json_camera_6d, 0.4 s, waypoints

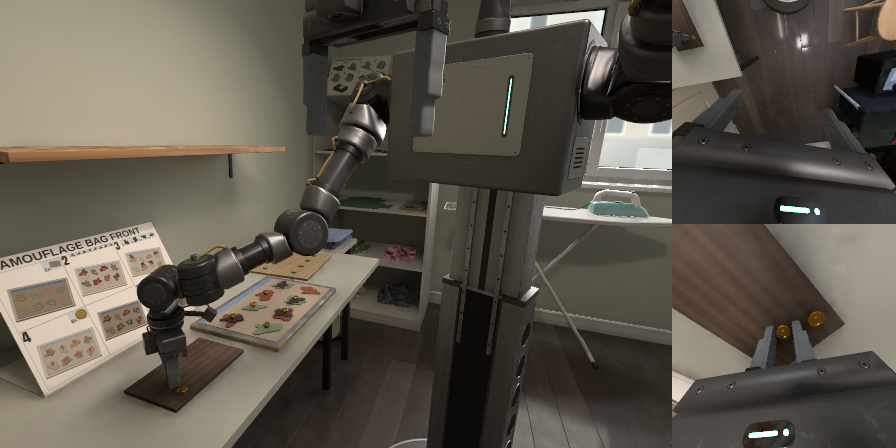R -348 327 752, -2 97 23, 59 20 -78, 23. L 24 -91 317, -2 97 23, 72 18 -67, 110. Base. Camera 524, 2 -97 -23
{"right": {"position": [-0.348, 0.327, 0.752], "rotation": [0.807, -0.122, 0.578, 0.590, 0.200, -0.782], "gripper": 0.023}, "left": {"position": [0.024, -0.091, 0.317], "rotation": [0.695, -0.151, 0.703, 0.719, 0.177, -0.672], "gripper": 0.110}, "base": [0.000, 0.000, 0.000]}

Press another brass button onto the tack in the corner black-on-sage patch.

{"right": {"position": [-0.349, 0.322, 0.751], "rotation": [0.817, -0.117, 0.564, 0.576, 0.205, -0.792], "gripper": 0.000}, "left": {"position": [0.025, -0.091, 0.317], "rotation": [0.695, -0.151, 0.703, 0.719, 0.177, -0.672], "gripper": 0.110}, "base": [0.000, 0.000, 0.001]}
